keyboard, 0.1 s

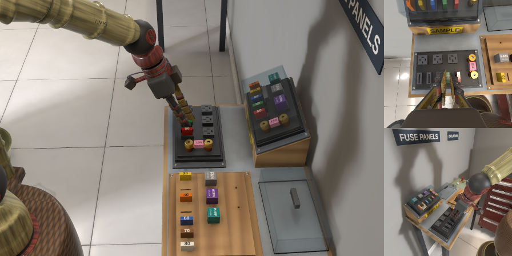R -20 853 963, 38 92 1, 3 0 -100, 8. Camera 906, 0 68 74, 100 0 0

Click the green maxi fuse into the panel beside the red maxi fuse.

> f1 x8
